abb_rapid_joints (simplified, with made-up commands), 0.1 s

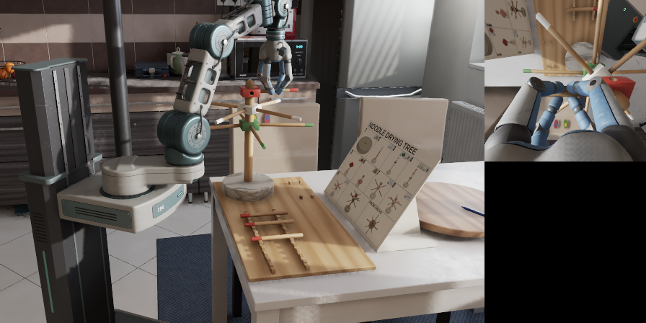R joints -26 -42 17 62 1 99 -99, 343 436 1122, 2 1 -100, -97 24 -1, 16, tips 0 -17 157, 17 0 157, 0 19 157, -19 0 157. Torso joints 539. Base. Camera 816 -1086 1439, -34 88 -34, 93 36 1
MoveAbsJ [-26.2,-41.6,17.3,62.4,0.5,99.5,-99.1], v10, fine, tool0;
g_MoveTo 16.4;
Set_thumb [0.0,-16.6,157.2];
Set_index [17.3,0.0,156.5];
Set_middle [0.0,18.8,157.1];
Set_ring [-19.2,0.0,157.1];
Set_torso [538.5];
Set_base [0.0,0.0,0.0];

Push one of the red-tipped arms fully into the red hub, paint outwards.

MoveAbsJ [-25.9,-42.6,16.2,63.7,0.8,99.3,-98.6], v60, fine, tool0;
g_MoveTo 1.3;
Set_thumb [0.0,-7.2,153.0];
Set_index [4.3,1.0,149.6];
Set_middle [-3.0,3.6,149.9];
Set_ring [-3.2,1.0,149.1];
